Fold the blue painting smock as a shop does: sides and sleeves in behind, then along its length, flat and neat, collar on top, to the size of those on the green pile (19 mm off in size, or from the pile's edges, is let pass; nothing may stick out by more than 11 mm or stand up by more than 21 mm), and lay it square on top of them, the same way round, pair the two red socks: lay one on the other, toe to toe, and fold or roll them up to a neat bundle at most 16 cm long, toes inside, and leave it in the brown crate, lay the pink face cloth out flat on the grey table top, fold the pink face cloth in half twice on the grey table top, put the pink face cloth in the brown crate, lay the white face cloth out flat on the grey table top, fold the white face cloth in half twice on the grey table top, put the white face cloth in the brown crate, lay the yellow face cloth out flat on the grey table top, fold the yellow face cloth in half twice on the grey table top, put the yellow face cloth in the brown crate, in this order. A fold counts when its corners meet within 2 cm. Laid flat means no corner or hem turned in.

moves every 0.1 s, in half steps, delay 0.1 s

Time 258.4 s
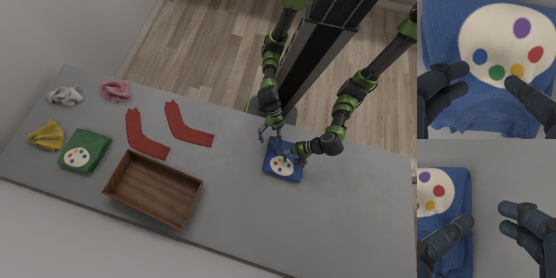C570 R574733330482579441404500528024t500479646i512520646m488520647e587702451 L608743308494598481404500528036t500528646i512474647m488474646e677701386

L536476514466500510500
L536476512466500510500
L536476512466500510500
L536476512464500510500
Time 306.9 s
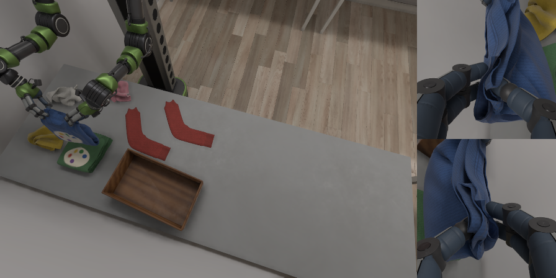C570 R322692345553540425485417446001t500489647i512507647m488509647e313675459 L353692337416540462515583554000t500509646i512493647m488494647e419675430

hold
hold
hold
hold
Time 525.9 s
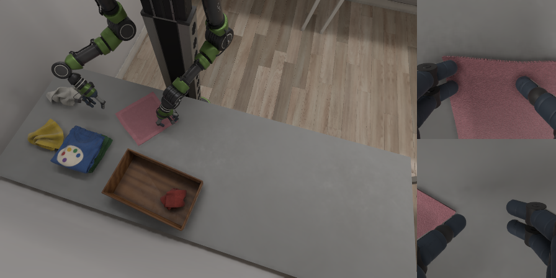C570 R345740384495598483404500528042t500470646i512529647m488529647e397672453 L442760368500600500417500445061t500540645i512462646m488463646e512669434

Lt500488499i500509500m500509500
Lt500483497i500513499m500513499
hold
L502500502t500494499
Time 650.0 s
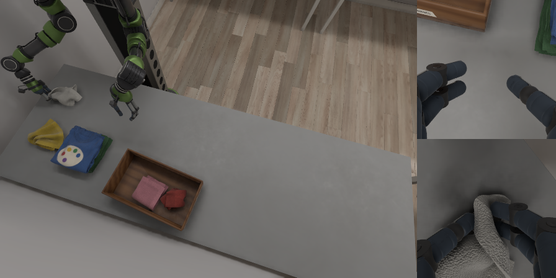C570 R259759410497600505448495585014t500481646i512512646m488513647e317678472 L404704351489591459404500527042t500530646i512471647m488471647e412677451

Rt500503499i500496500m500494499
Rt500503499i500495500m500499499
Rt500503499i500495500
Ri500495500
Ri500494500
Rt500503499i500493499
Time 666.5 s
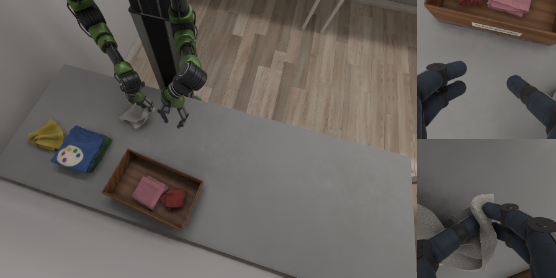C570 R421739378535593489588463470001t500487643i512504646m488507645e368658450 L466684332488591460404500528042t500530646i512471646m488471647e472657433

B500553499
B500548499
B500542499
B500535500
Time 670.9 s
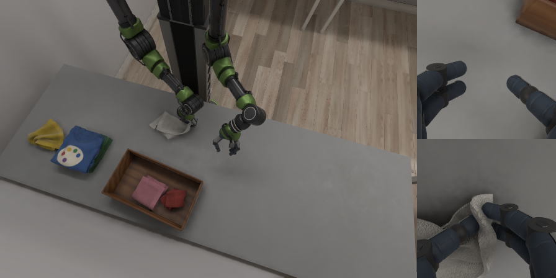C570 R476756363516599494594483469001t500487643i512504646m488507644e425665417 L519718312488591459401492513042t500530646i512471646m488471647e508670411

R514510498503498507500
R514510498503498507500
R514508498503500507500
R511504498
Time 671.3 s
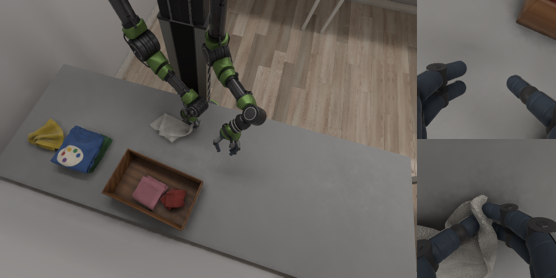C570 R478758362512599496594488469001t500487643i512504646m488507644e431662413 L519718312488591459401492513042t500530646i512471646m488471647e508670411

hold
hold
hold
hold
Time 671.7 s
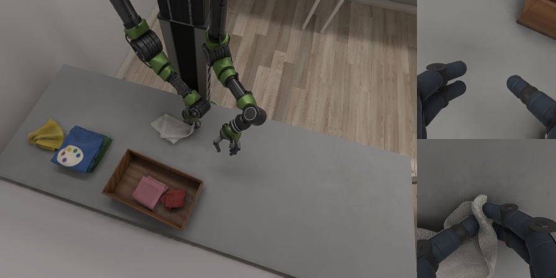C570 R479758362510599497594489468001t500487643i512504646m488507644e434660410 L520718312488591460401492513042t500530646i512471646m488471647e508670411

hold
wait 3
R502500502t500518491i500486492m500488494
R504498501t500505498i500500498m500500499
R506498501t500491502i500516501m500514502
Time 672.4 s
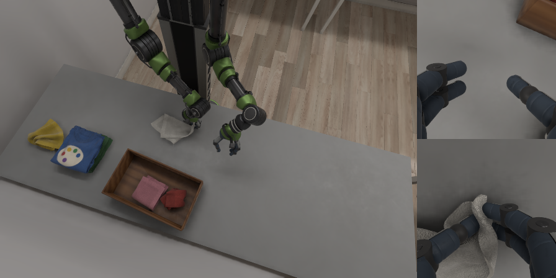C570 R480758362510599497594489468001t500487643i512504646m488507644e434660410 L519718312488591460401492513042t500530646i512471646m488471647e508670411

R506498499t500486503i500521501m500518502
R508498499t500484503i500522501m500518502
R508498499i500513500
R506498499t500496500i500505500m500504500
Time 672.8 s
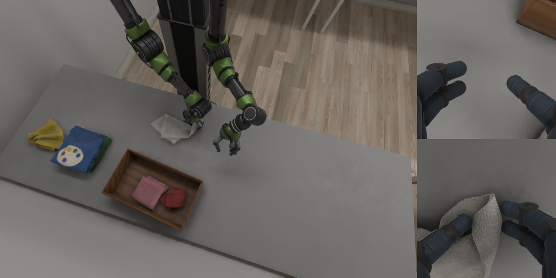C570 R481758362510599497594489469036t500472646i512526647m488526647e436659409 L520718312488591460401492513042t500530646i512471646m488471647e508670411

R506498499t500500499
R506498499i500499500 L497498504
R506498499t500501500m500499500
R506498499
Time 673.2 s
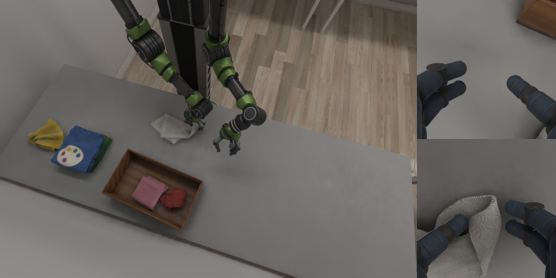C570 R482758361510599497594489469037t500472645i512527646m488527647e437659408 L519718312488591460401492513042t500530646i512471646m488471647e508670411

R506500501
R506500501
R506500501
R504498501
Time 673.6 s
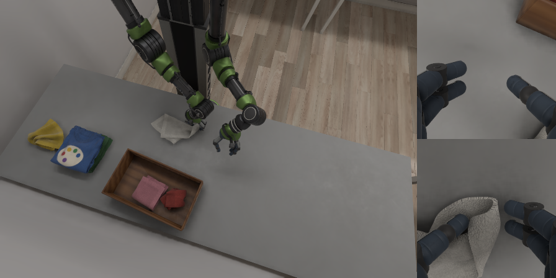C570 R484758361510599497594489469036t500473646i512526646m488526647e439657407 L519718312488591460401492513042t500530646i512471646m488471647e508670411

R502498500
hold
hold
hold
R500490502498500498500t500496500i500504500m500504500
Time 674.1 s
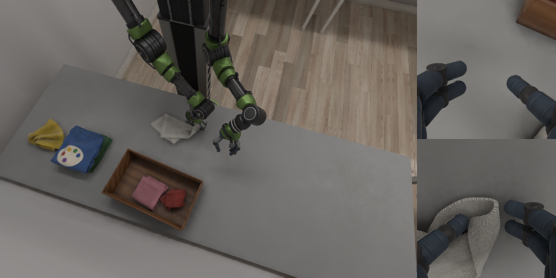C570 R484758361510599497594489469036t500473646i512526646m488526647e440657407 L519718312488591460401492513042t500530646i512471646m488471647e508670411

R500482502497500495500
R500478502497500493500
R497476504497500493500
R500476502497500493500
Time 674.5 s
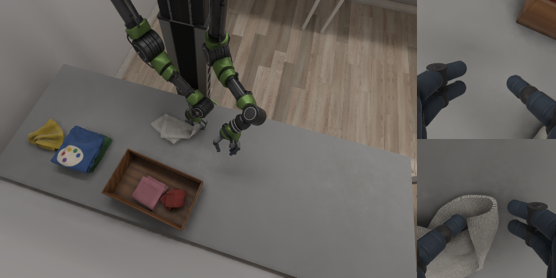C570 R485755360513599495594486469044t500469646i512530646m488530647e437659409 L519718312488591460401492513042t500530646i512471646m488471647e508670411

R495476503497500491500
R485472506498500489500
R468468511496500489500
R455466515496500487500
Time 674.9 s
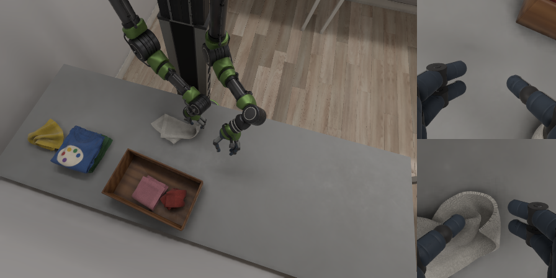C570 R483750361518598494593481469044t500469646i512530646m488530647e431662413 L519718312488591460401492513042t500530646i512471646m488471647e508670411

R451466516496500487500
R451464514494500487500
R453464514494500487500
R453466514494500487500
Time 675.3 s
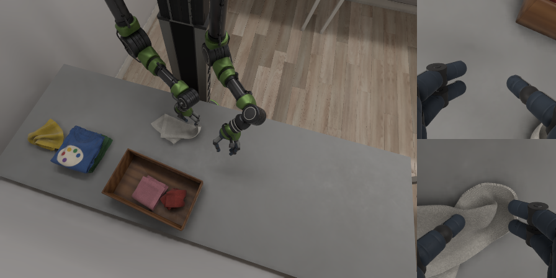C570 R475744363526596491591472470044t500469646i512530646m488530647e420667422 L519718312488591459401492513042t500530646i512471646m488471647e508670411

R457468515496500487500
R470478511
hold
hold
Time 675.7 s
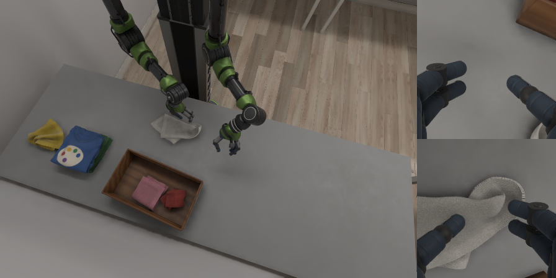C570 R468739365533594489589466470044t500469646i512530646m488530647e411669431 L519718312488591459401492513042t500530646i512471646m488471647e508670411

L500498502
hold
hold
R467498502499496504500
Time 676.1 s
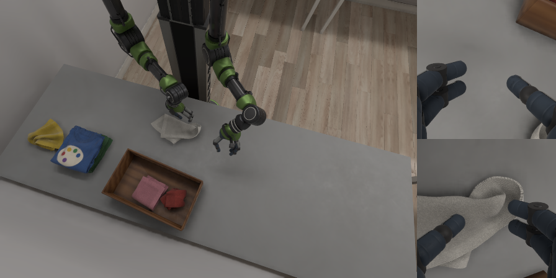C570 R468739365532594489589466470044t500469646i512530646m488530647e411669431 L519718312488591460401492513042t500530646i512471646m488471647e508670411

R436498505501490506500
R414500505502486511500
R410500505502484511500
R408500504502486513500
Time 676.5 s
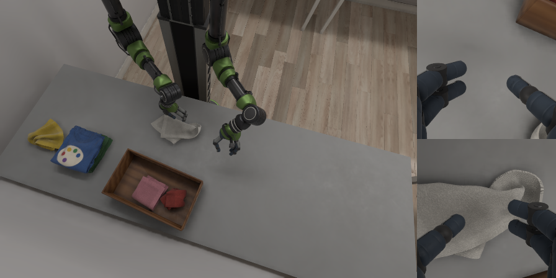C570 R457739365529595492592470476044t500469646i512530646m488530647e408670434 L519718312488591460401492513042t500530646i512471646m488471647e508670411

R412500505502486513500
R422506505502488513500
R434514505502488513500
R440518504502490514500
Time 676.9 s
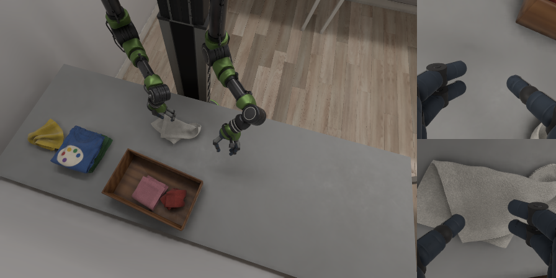C570 R442740365523597496596477483044t500469646i512530646m488530647e404670439 L519717312488591460401492513042t500530646i512471646m488471647e508670411

R444520505502490514500
R442520504501490516500
R444520505501490516500
R444520505502490514500
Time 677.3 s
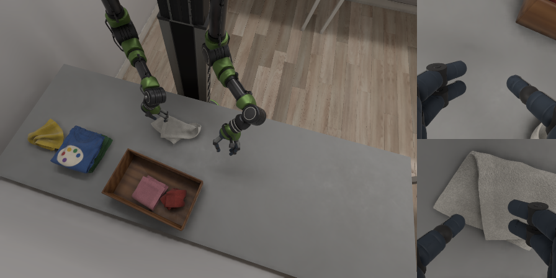C570 R432743366514599499598485489044t500469646i512530646m488530647e403670440 L519718312488591460401492513042t500530646i512471646m488471647e508670411

R446518505502492514500
R463512504
hold
hold
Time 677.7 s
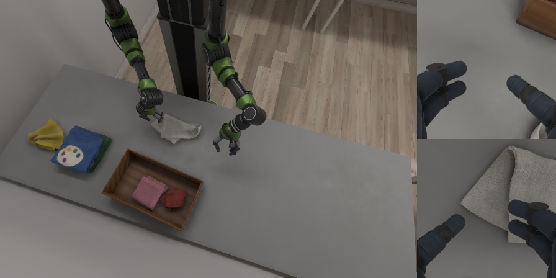C570 R423746366507600500600493494044t500469646i512530646m488530647e403670442 L519717312488591460401493513042t500530646i512471646m488471647e508670411

hold
hold
hold
R500518498499508504500
R503536492501518508500
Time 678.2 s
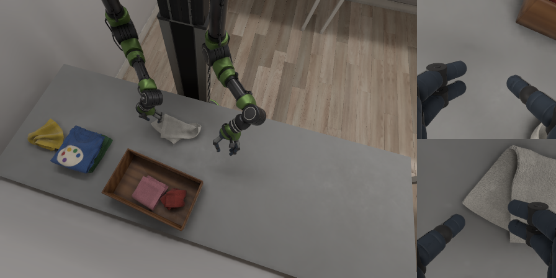C570 R423747366507600500600493493044t500469646i512530646m488530647e403670442 L519717312488591460401492513042t500530646i512471646m488471647e508670411

R504548489500526510500
R504548487500526510500
R503538492501518506500
R503526496
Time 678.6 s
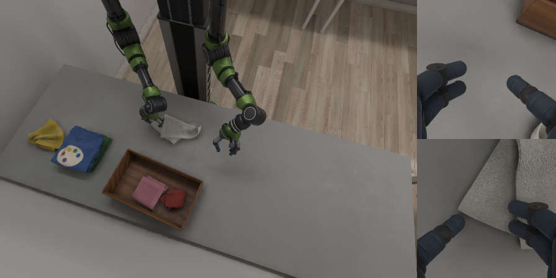C570 R424755364501600500598499479044t500469646i512530646m488530647e406670435 L519718312488591460401493513042t500530646i512471646m488471647e508670411

R500518502
R499516504
R498514502
R500514500
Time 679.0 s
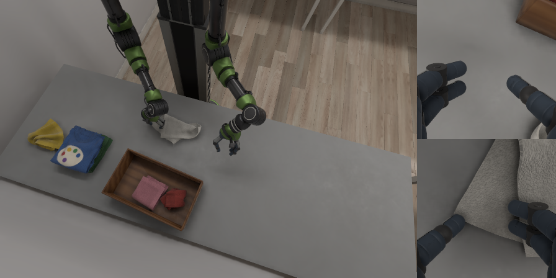C570 R424759363500600500597500477044t500469646i512530646m488530647e407669431 L519717312488591459401493513042t500530646i512471646m488471647e508670411

hold
hold
hold
R495504503t500504500i500497501m500496501
R493504503t500505500i500496500m500495500
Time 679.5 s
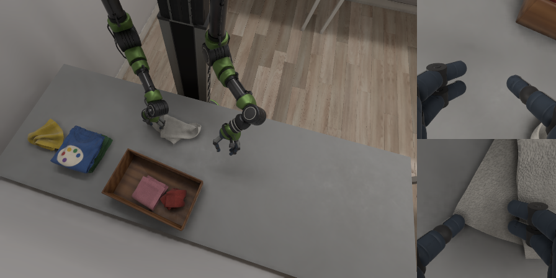C570 R424760363501600500597499477044t500468646i512530646m488530646e408669431 L519717312488591459401492513042t500530646i512471646m488471647e508670411

R491504505t500505500
R491504505t500505500i500495500m500495500
R491504507t500505500m500495500
R491504507t500505500i500496500
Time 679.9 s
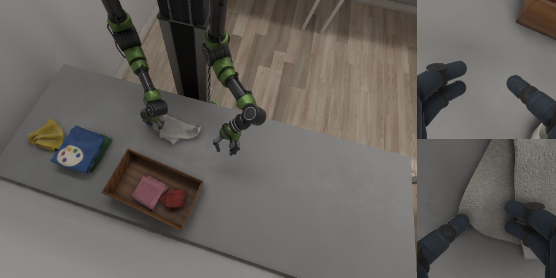C570 R423760363501600500597499477035t500474645i512526646m488526646e407669432 L519718312488591460401492513042t500530646i512471646m488471647e508670411

R489504506t500505500i500496500m500495500
R489504506t500505500i500496500m500495500
R489504506t500505500i500496500m500495500
R491504507t500505500i500496500m500495500
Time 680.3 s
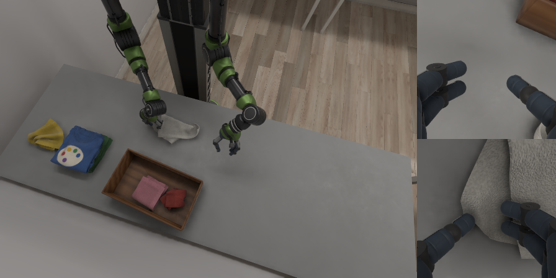C570 R421760364501600500597499477025t500480645i512522646m488522647e407669432 L519717312488591459401492513042t500530646i512471646m488471647e508670411

R491504507t500505500i500496500m500495500
R491504507t500505500i500496500m500495500
R489504506t500505500i500496500m500495500
R489504506t500505500i500496501m500495500
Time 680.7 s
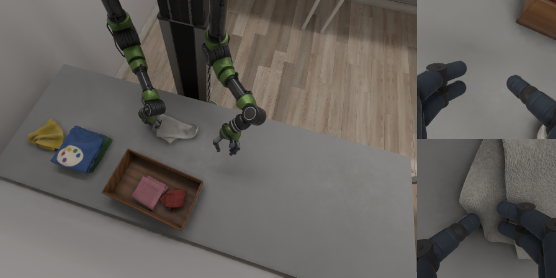C570 R420760364501600500597499477016t500485645i512518646m488518647e406670433 L519718312488591459401492513042t500530646i512471646m488471647e508670411

R489504506t500505500i500496501m500495500
R491506507t500505500i500496500m500495500
R491506505t500505500i500495500m500495500
R493506505t500505500i500495500m500495500
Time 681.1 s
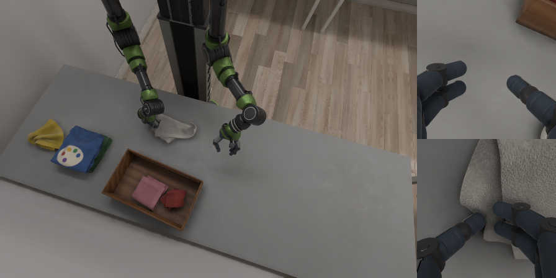C570 R419760364501600500597499477007t500491645i512514647m488514647e406670434 L519717312488591459401492513042t500530646i512471646m488471647e508670411

R493506505t500505500i500495500m500494500
Rt500505500i500495500
R495506505t500505500i500495500m500499500
Ri500495500m500500499
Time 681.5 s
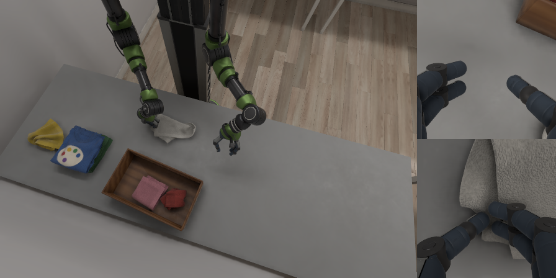C570 R418759364501600499597499477000t500495646i512510647m488512647e406670434 L519718312488591459401492513042t500530646i512471646m488471647e508670411

Rt500502499i500494500
Ri500494500
Ri500494500
R499506504t500503499i500498499
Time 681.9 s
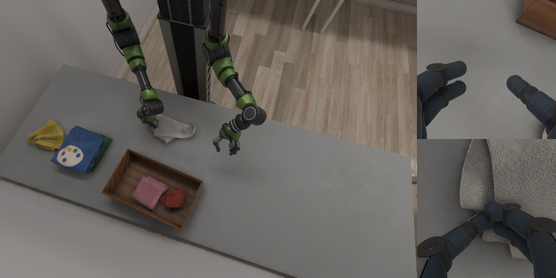C570 R418759364501600500597499477000t500495646i512507648m488513647e406670434 L519717312488591459401492513042t500530646i512471646m488471647e508670411

R504506503t500512494i500491495m500492497
R510506502t500521488i500484492m500485494
R514504500t500526483i500480489m500480491
R516504499
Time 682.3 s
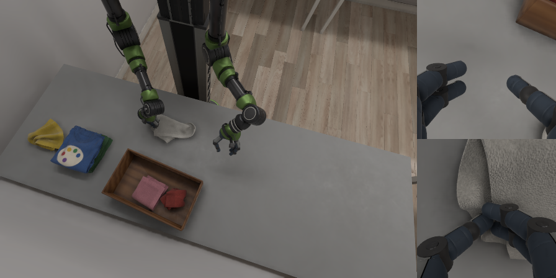C570 R419760364500600500597500477000t500499644i512503646m488510645e406670434 L519717312488591459401492513042t500530646i512471646m488471647e508670411

R518502499t500522486
R519502497
R518502499
R519502497t500519487m500486493
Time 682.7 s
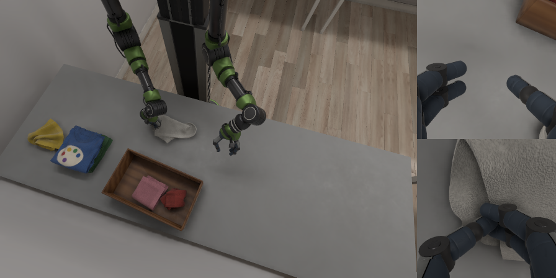C570 R422760363500600500597500477000t500503643i512502645m488507644e407669432 L519717312488591459401493513042t500530646i512471646m488471647e508670411

R519502497
R519502497
R518500499
R518500499
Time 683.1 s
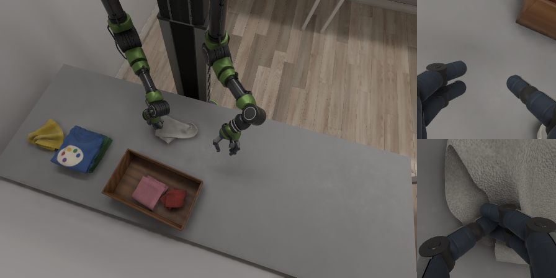C570 R426760363500600500597500477000t500503643i512502645m488506644e408669430 L519717312488591460401493513042t500530646i512471646m488471647e508670411

R514496500
R508490499
R504486501
R502486502
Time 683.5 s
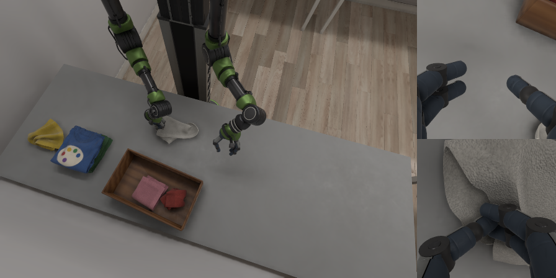C570 R428759362500600500597500477000t500503642i512502645m488507644e409669429 L519717312488591460401492513042t500530646i512471646m488471647e508670411

R502486502
R500486502
R500490500
R500494502
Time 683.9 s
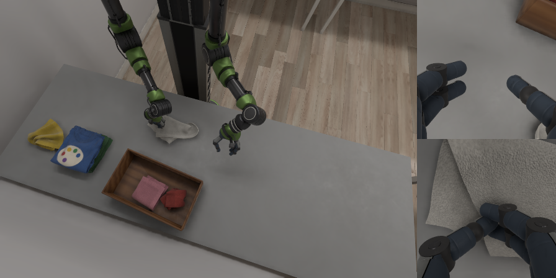C570 R428756362500600500597500477000t500503642i512502645m488506644e409669430 L519717312488591459401492513042t500530646i512471646m488471647e508670411

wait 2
Rt500516488
Rt500515489i500484492m500487494
R498496502t500505495i500494496m500495497
R495490503t500483502i500514501m500512502
R495488503t500473503i500523502m500523503
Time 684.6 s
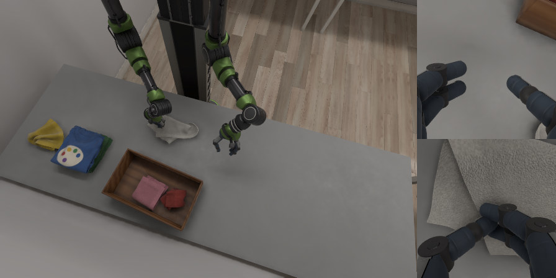C570 R428756362500600500597500477000t500501642i512502645m488506644e408669430 L519717312488591460401492513042t500530646i512471646m488471647e508670411

R495486503t500468503m500523503
R495488503t500477502i500521501
R495486503i500512500
R493486503i500507500
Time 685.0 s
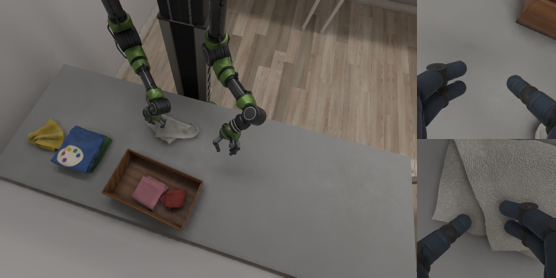C570 R427754362500600500597500477036t500472645i512524647m488527647e408669431 L519717312488591460401492513042t500530646i512471646m488471647e508670411

R493486503
R495486503t500500501
R495488503
hold
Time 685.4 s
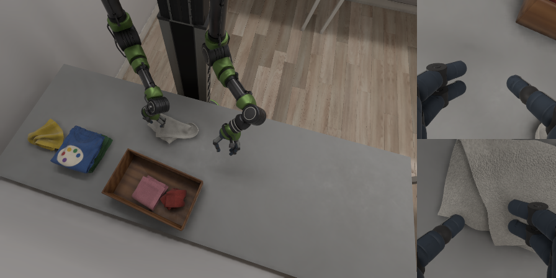C570 R426751363500600500597500477045t500468645i512530647m488530647e407669433 L519717312488591460401492513042t500530646i512471646m488471647e508670411

hold
R500498502
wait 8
R492504501500502500500t500503499i500498499m500498499
R482508499t500507498i500495499m500495499
